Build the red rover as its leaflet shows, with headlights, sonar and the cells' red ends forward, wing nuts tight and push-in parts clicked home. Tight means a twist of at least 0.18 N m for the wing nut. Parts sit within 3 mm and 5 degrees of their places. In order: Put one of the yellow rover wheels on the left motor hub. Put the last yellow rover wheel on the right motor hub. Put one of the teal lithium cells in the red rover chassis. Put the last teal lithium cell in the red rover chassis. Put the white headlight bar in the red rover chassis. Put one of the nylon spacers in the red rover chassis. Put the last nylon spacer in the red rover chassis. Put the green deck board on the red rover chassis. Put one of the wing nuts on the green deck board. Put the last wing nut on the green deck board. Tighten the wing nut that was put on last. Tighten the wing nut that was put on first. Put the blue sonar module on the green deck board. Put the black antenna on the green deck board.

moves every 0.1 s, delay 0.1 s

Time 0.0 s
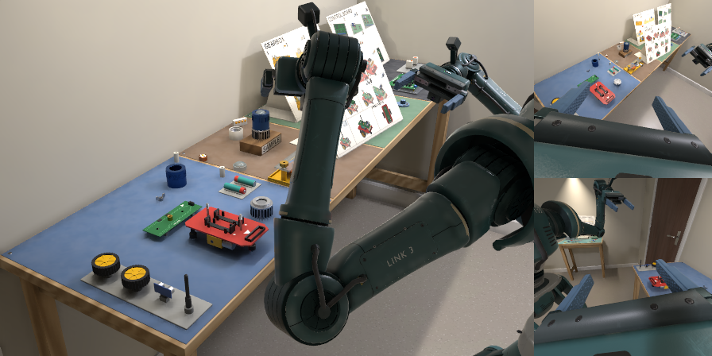C527 R582602544436507423424477561110e668637548 L514573468487550586599510509110e513609382

hold
B503501502
B510503508
B521507516
B532511524
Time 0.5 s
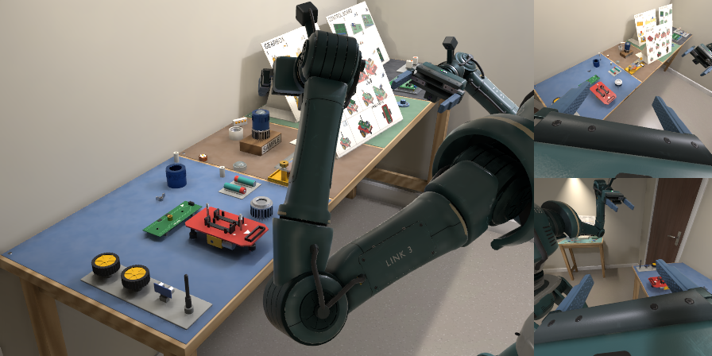C527 R579601545437507423424477560110e666637549 L512573467485550586599510511110e512609382

B542515531
B549518537
B556521541
B561523545
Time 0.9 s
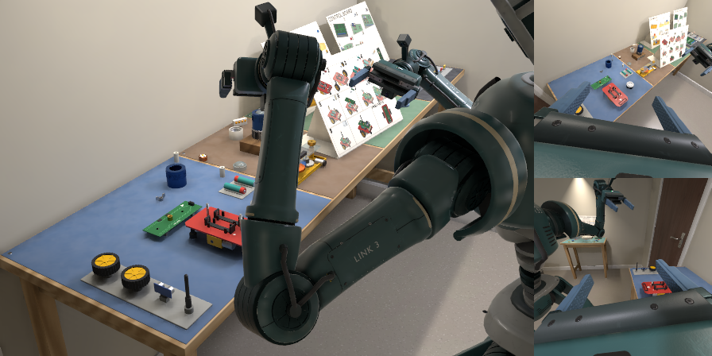C527 R554602550445507417418477553110e643637561 L494573467477550584597510520110e504609381

B563524548
B565525550
B565525550
B562524547
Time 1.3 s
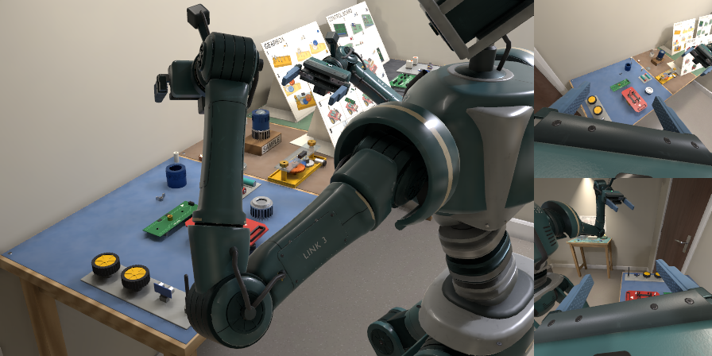C527 R516602554457507410412477541110e603637576 L468573463466550580594510533110e490609379

B558522544
B552520540
B545517534
B537513528
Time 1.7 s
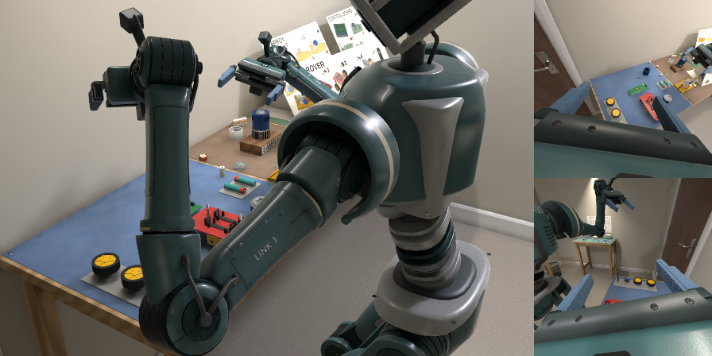C527 R481602552468507405407477529110e564637586 L445573456456550575589510545110e477609376

B528509521
B517506513
hold
hold
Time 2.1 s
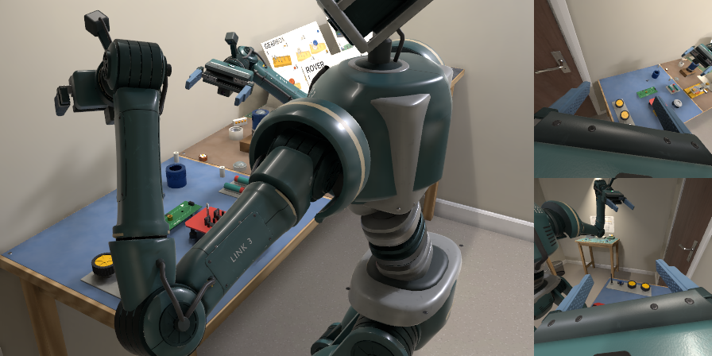C527 R466602550474507404406477524110e544637588 L435573452453550573586510550110e471609373

hold
hold
hold
hold
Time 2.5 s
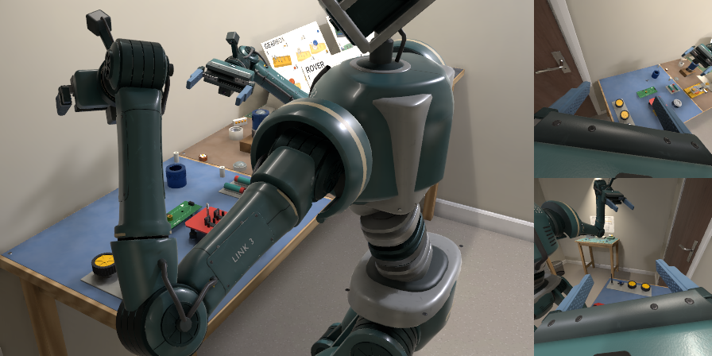C527 R467602550473507404406477525110e544637588 L436573452453550573586510549110e471609373

hold
R500501500 L500501500
R500506500e500506500 L500506500e500506500
R500514500e500514500 L500514500e500514500
R500521500e500521500 L500521500e500521500
